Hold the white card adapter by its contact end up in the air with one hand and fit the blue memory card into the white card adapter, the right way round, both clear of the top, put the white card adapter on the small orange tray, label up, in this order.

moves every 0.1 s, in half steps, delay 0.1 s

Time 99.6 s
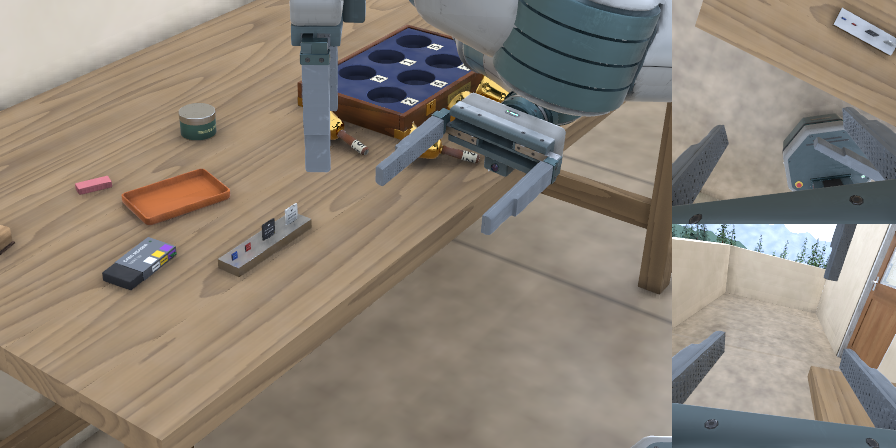C531 R521656514437513423422493563128e550654649 L492636515500600500505500600128e542580447

R512532509502510483500e509522488
R512526506503508488500
R509518506503506490500
hold
R504504502500502497500
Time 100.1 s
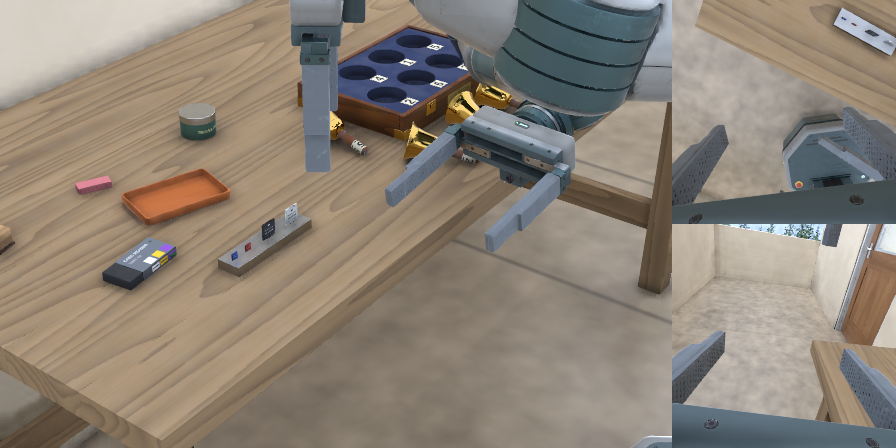C531 R523662515434522428426500568128e551658646 L492636515500600500505500600128e542580447

hold
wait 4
R504496502
hold
hold
hold
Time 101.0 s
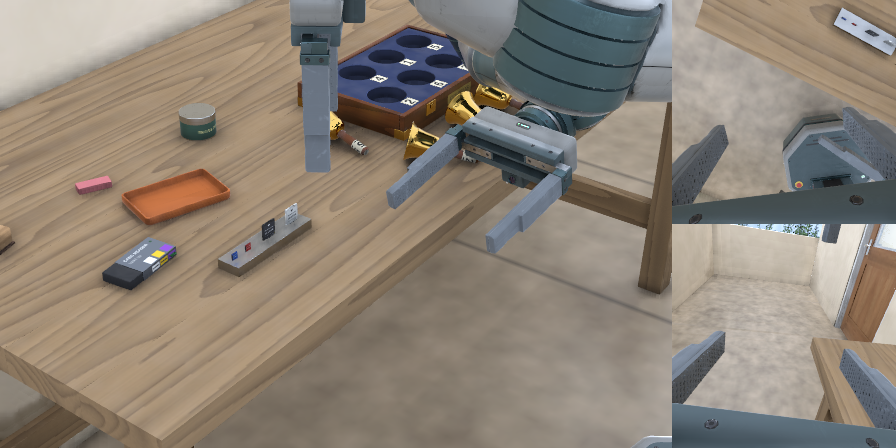C531 R524663515434523429427500568128e551658645 L492636515500600500505500600128e542580447

R501498502500500500482 L497510520498492504479
R501498502500500500464 L493524540496482511460
L487542565494472515469
R502496503498500501482 L484550581492466519476
L481556587490462520500
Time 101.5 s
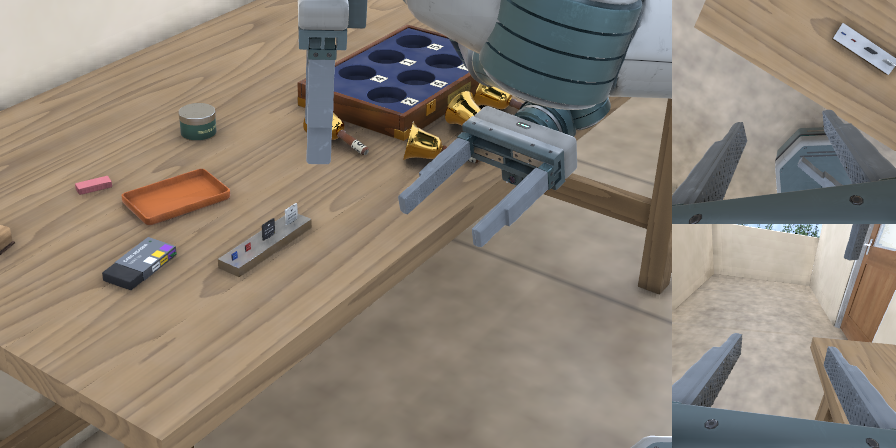C531 R523663515434523429427500568078e551658645 L490641522495600497493503600071e539580451

R504498502500500500482 L481558590491460522479
L482558589491460522500e467508598
R503498500500500500482 L481558587491460522479e469512607
L481556587490462523500
L481556587490460523500
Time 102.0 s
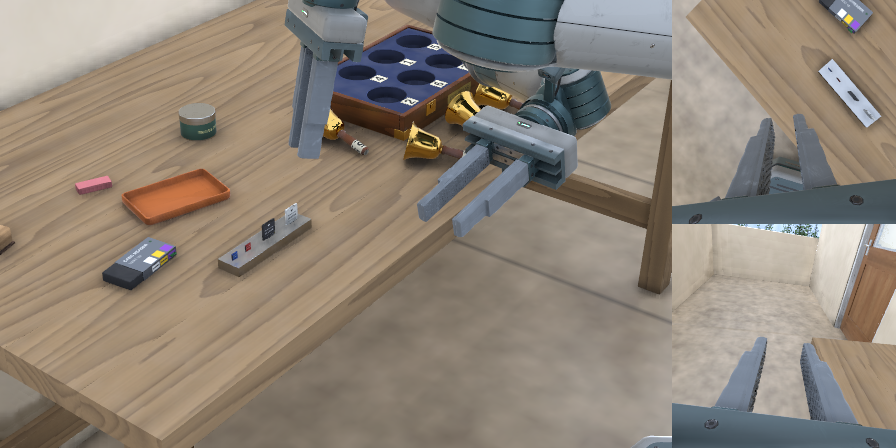C531 R524662515434523429427500568038e551658645 L485655542482597485463507592022e532582471

L484556588491460522500
L483556586491460522500
L483556586491462522500
L484556585490462523500e501546640
L485558582491462522500e510550638
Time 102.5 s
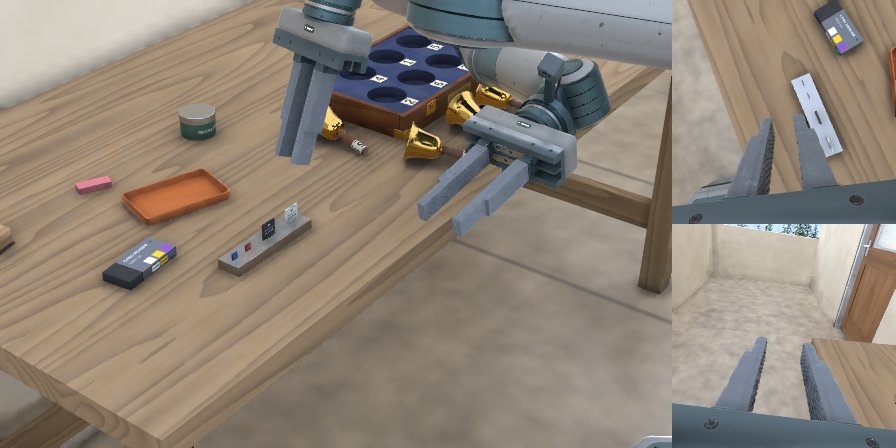C531 R524662516434522429427500568038e551658645 L481668561474592471435505576022e527589499

L487562575491466522500e518552632
L491568554495474516500
L496570534496486511500
L499566511499494506500
L500556503
